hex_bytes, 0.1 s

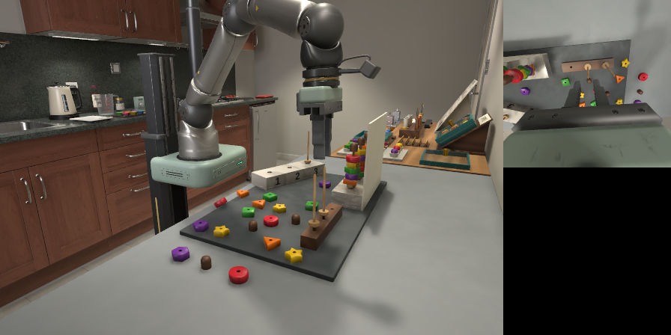R 133 144 594, 4 100 -7, -51 -4 -86, 24. Base. Camera 314, 0 28 96, 100 2 0

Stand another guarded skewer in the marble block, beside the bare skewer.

80980781B80980F801C82800800800
